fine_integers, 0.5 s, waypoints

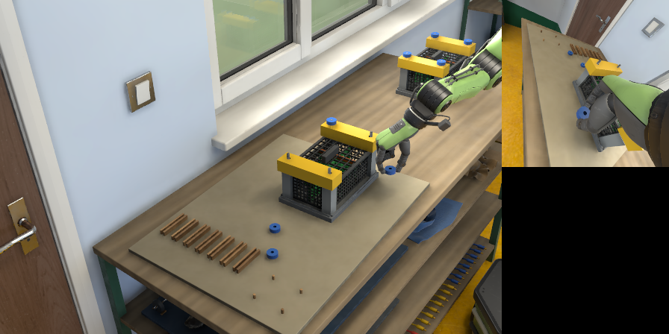R 552 -399 131, -1 0 -100, 73 -69 0, 13, tips 15 28 124, 15 67 125, 7 45 63, -10 44 55. Base. Camera 1778 205 1037, -62 -56 -55, -64 77 -6
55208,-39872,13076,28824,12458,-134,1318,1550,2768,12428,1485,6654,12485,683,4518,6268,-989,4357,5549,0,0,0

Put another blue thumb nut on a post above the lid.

50453,-46317,19008,30901,5887,-52,0,1505,3769,12166,1635,5642,12240,685,4481,6306,-987,4363,5545,14,0,2
